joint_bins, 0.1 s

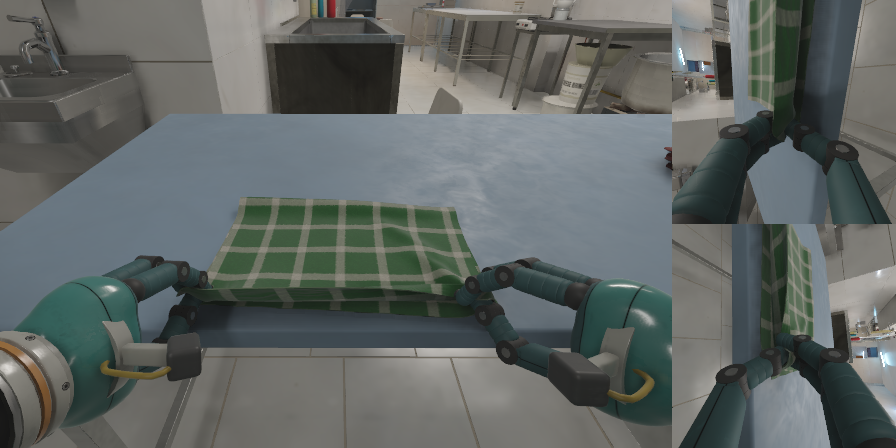R joints 10 52 -44 124 -10 -30 68, 414 -135 830, 78 48 -40, 46 -1 89, 0, tips 0 0 144, 12 0 146, -12 7 148. L joints 64 52 -108 127 -21 -81 120, 423 142 827, 87 -15 -46, -47 1 -88, 0, tips 0 7 146, 12 0 147, -12 -5 147. Torso joints 488. Base. Head 0 34. Camera 197 0 1063, 82 0 -57, 0 -100 0

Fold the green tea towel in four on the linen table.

128 128 128 128 128 128 128 0 128 120 131 128 134 130 128 134 130 128 128 128 128 128 128 128 0 128 136 131 128 121 130 128 122 130 128 128 128 128 128 128
